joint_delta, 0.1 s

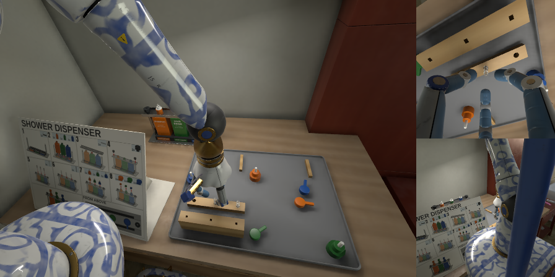R joints 17 38 -28 123 40 27 -112, 346 -246 72, 0 0 -100, 81 58 0, 33, tips 0 -24 147, 21 12 146, -21 12 146. Torso joints 574. Base. Camera 77 -324 538, 71 21 -68, 20 -98 -9

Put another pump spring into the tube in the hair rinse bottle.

R521521527500520475487490t500506499i496498500m504498500 B500500500
